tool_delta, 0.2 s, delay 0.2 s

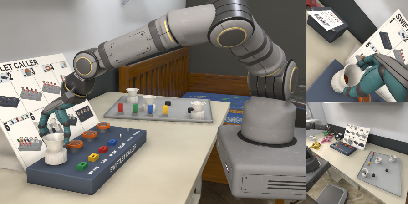R -236 291 784, 2 100 -2, -91 3 42, 48, tips 13 9 105, 20 71 105, 5 69 105. Base. Camera 395, 0 24 97, 100 -1 0

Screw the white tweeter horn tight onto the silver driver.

R503500495497501598489t500500500i500501500m500501500 B500500500
